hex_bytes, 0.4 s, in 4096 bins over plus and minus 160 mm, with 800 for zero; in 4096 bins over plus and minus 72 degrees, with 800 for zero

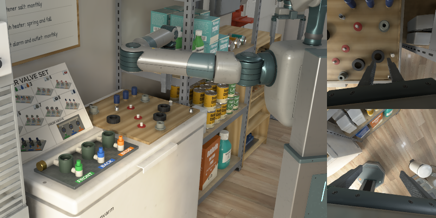R 600 530 2076, 0 100 0, 97 0 23, 128. L 39 732 1942, 0 100 -1, 44 1 90, 38. Base. Camera 1691, 1 40 92, 100 -4 0

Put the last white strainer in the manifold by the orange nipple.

8018048018008008000007DE9BF8B07FF80080CB37800800800
